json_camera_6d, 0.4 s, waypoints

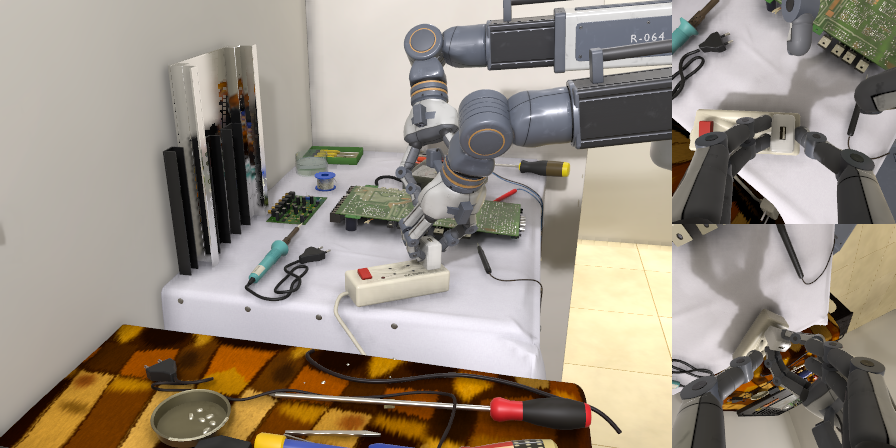R 155 -48 1036, 3 97 -24, 81 -17 -56, 46, tips 0 -32 145, 12 31 147, -12 31 147. L 143 32 1005, -16 63 76, 95 -10 29, 22, tips 0 19 144, 12 -20 146, -12 -20 146. Camera 489, -3 -92 -38
{"right": {"position": [0.155, -0.048, 1.036], "rotation": [0.586, 0.176, 0.791, 0.809, -0.166, -0.563], "gripper": 0.046, "thumb": [0.000, -0.032, 0.145], "index": [0.012, 0.031, 0.147], "middle": [-0.012, 0.031, 0.147]}, "left": {"position": [0.143, 0.032, 1.005], "rotation": [-0.258, -0.769, 0.585, 0.952, -0.101, 0.287], "gripper": 0.022, "thumb": [0.000, 0.019, 0.144], "index": [0.012, -0.020, 0.146], "middle": [-0.012, -0.020, 0.146]}}

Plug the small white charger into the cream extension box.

{"right": {"position": [0.140, -0.045, 1.042], "rotation": [0.597, 0.149, 0.788, 0.801, -0.148, -0.580], "gripper": 0.047, "thumb": [0.000, -0.033, 0.146], "index": [0.012, 0.032, 0.147], "middle": [-0.012, 0.032, 0.147]}, "left": {"position": [0.148, -0.008, 0.967], "rotation": [-0.178, -0.770, 0.612, 0.970, -0.032, 0.241], "gripper": 0.023, "thumb": [0.000, 0.020, 0.144], "index": [0.012, -0.021, 0.146], "middle": [-0.012, -0.021, 0.146]}}
